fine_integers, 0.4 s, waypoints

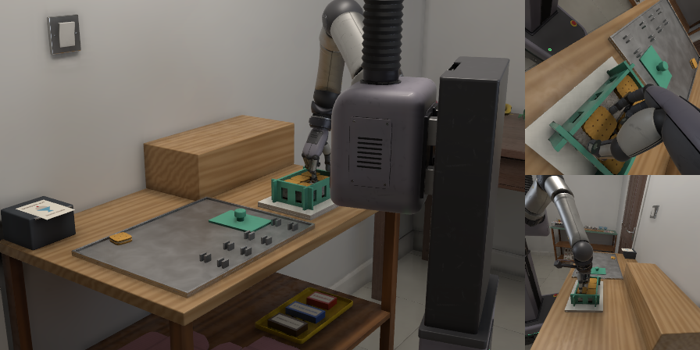R 304 -502 875, -9 -30 -95, 28 91 -31, 30, tips 13 10 104, 12 68 105, 6 38 58, -9 35 51. Base. Camera -209 1184 1421, 36 -89 -30, -93 -37 -1
30385,-50173,87521,-4475,-30282,4822,3015,1259,1021,10429,1243,6827,10495,557,3765,5766,-908,3536,5095,0,0,0

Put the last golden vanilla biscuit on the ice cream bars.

30042,-51275,87570,-4421,-30148,5171,3029,1271,1022,10426,1246,6763,10494,557,3658,6170,-809,3421,5403,-2,-1,1
